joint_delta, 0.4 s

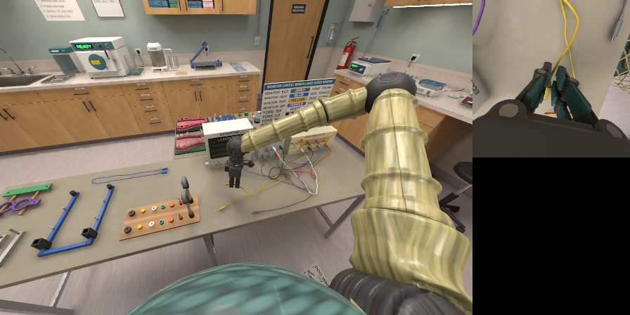R joints 114 43 50 122 -87 -58 3, 617 -155 889, 2 5 -100, -93 37 0, 11. Torso joints 660. Base. Head -16 42. Camera 131 -24 1515, 71 -21 -67, -28 -96 0

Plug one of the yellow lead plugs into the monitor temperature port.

R513530484470503490700489 E501500
